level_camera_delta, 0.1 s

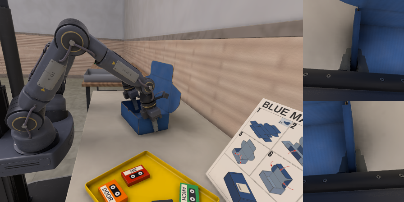R 40 376 718, 26 95 14, 47 -1 -88, 9. L -71 356 925, 28 95 15, 47 0 -88, 10. Base. Camera 397, 2 32 95, 100 -6 0

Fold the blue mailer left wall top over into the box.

R501509501501500499498 L500516500500500501498 B500500500
